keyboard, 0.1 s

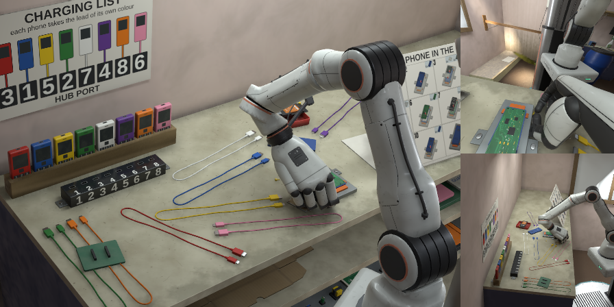R 323 1141 1478, 38 91 17, 46 -2 -89, 0, tips 24 52 154, 26 77 157, 9 62 98, -14 58 87, -30 57 78. Camera 1139, 5 57 82, 100 -8 0

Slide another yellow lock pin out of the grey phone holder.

> a1 s1
